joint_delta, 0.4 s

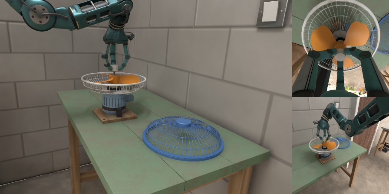R joints -12 38 73 42 -105 107, 549 172 209, -2 0 -100, 16 -99 -1, 25, tips 0 -20 152, 17 10 152, -21 12 152. Torso joints 812. Base. Camera 484 -697 336, 22 94 -28, 98 -21 5

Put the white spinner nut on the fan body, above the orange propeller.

R501501472500519483485t499518491i478490488m523485486 B500500500
